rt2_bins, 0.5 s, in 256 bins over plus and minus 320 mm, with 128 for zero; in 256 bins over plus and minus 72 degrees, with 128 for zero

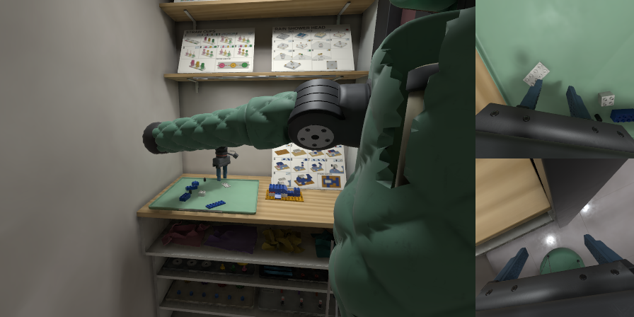R 423 -61 24, 34 0 -94, 0 -100 0, 110. L 684 742 68, 0 -1 -100, -98 21 0, 48. Base. Camera -505 241 472, 92 31 -22, 32 -95 0

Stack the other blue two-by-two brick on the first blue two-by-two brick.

0 128 128 128 128 128 128 0 126 176 124 128 128 117 143 128 128 128
